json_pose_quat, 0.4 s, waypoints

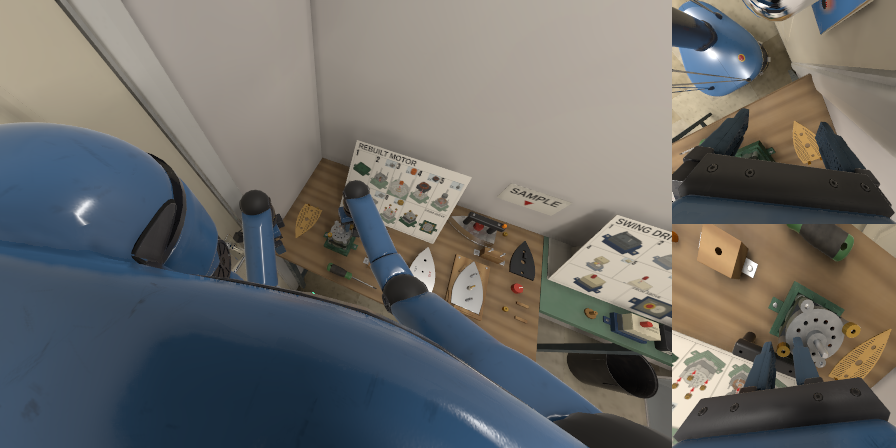R 475 138 103, 0 0 -100, -61 79 0, 27. L 299 351 157, 1 0 -100, 61 79 0, 94. Base. Camera 88 26 903, 41 19 -89, 42 -91 0
{"right": {"position": [0.475, 0.138, 0.103], "rotation": [0.002, -0.321, 0.947, 0.001], "gripper": 0.027}, "left": {"position": [0.299, 0.351, 0.157], "rotation": [0.003, 0.323, 0.947, 0.000], "gripper": 0.094}, "base": [0.000, 0.000, 0.000]}

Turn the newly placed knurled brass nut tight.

{"right": {"position": [0.474, 0.139, 0.103], "rotation": [0.001, -0.725, 0.689, 0.001]}, "left": {"position": [0.298, 0.351, 0.157]}}
